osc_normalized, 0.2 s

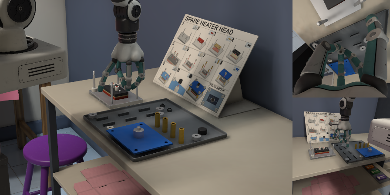R 496 53 104, 0 0 -100, 2 -100 0, 16, tips 0 -16 146, 90 -29 145, 9 13 146, -11 14 146, -91 -29 144. Base. Camera -484 -1125 645, 63 69 -36, 74 -67 1

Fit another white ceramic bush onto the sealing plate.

[0.223, 0.134, 0.096, -0.007, 0.009, -0.037, 0.98, 0.000, 0.000, 0.000, -0.014, 0.004, -0.001, 0.000, 0.000, 0.000, 0.000, 0.000, 0.000, 0.000, 0.000, 0.000, 0.000, 0.000, 0.000]
